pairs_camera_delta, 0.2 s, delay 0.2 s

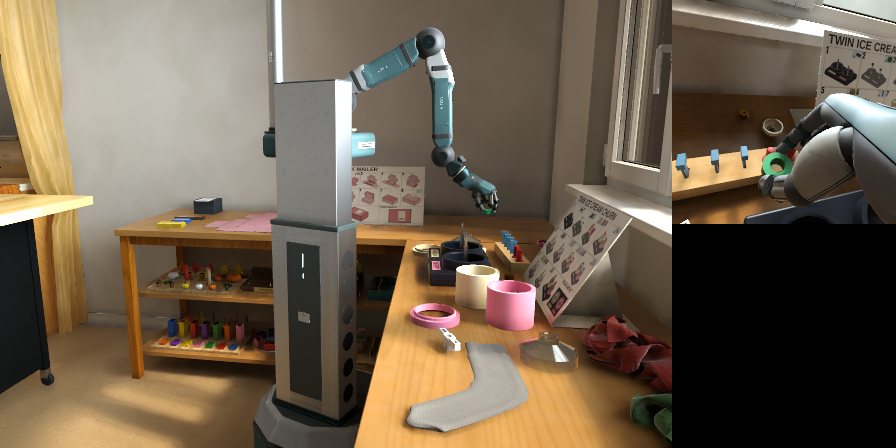R 508 -50 1756, 32 81 49, 72 13 -69, 16, tips 16 25 124, 15 67 126, 7 45 63. Base. Camera 1224, -1 -98 -19

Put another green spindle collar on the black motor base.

position x=+0 y=+0 z=+0 rotation rx=+0.1 ry=-0.1 rz=+0.0 grip=-15 thumb thumb_x=+1 thumb_y=+7 thumb_z=-1 index index_x=+1 index_y=-7 index_z=-1 middle middle_x=+0 middle_y=+0 middle_z=+1 | base forward=-66 left=+1 turn_left=-1.2
